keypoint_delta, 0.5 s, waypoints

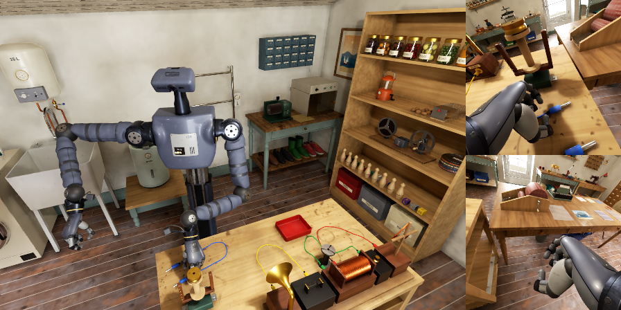R -645 797 669, 35 93 -9, -24 0 -97, 14, tips 17 26 106, 18 67 108, 6 44 74, -10 40 66, -21 39 60. L -226 916 606, -29 93 -21, -58 0 82, 14, tips 17 -26 106, 17 -67 108, 6 -43 74, -10 -40 66, -22 -39 60. Base. Camera 1798, -2 50 86, 100 4 0

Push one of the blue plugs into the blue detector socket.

R500500500500500505498500496i499500500m500500500r500500501l500500500 L492515493502500496497500503t500500500m500500500r500500499l501500499
